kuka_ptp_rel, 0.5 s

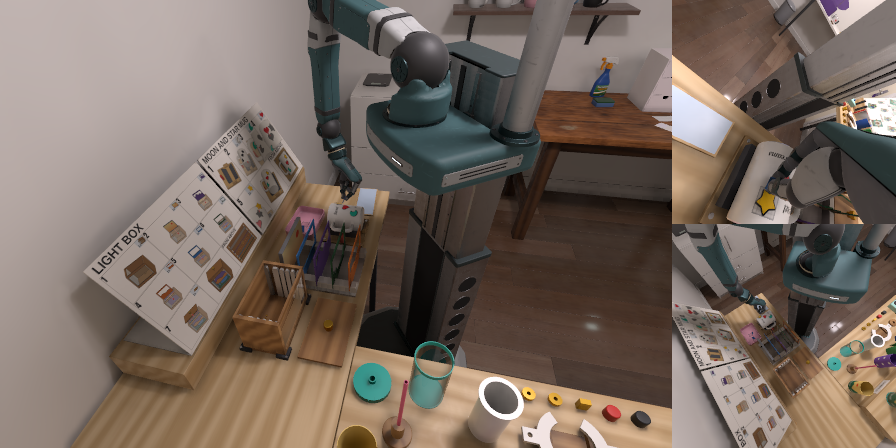R joints 77 71 109 31 150, 126 -274 121, 30 3 -95, -59 79 -16, 0, tips 16 41 124, 17 52 125, 7 45 63. Torso joints 936. Base. Camera 473 650 849, -24 -72 -65, -93 35 -5

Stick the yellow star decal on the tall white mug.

PTP_REL {A1 -0.41, A2 0.55, A3 -0.13, A4 -0.45, A5 -0.06}
GRIP(0.5)
